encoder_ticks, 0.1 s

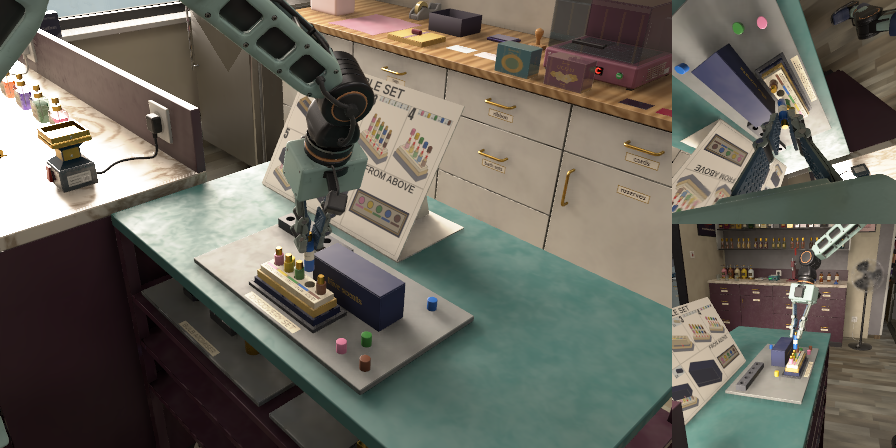R joints 24 36 20 97 13 48 -96, 560 13 143, 7 35 -93, -98 19 -1, 14. Torso joints 422. Camera 90 -673 645, 52 69 -50, 80 -60 1
2323,2461,2272,3154,2197,2590,952,14,422

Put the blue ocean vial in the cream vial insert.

2323,2481,2269,3160,2192,2567,946,8,422
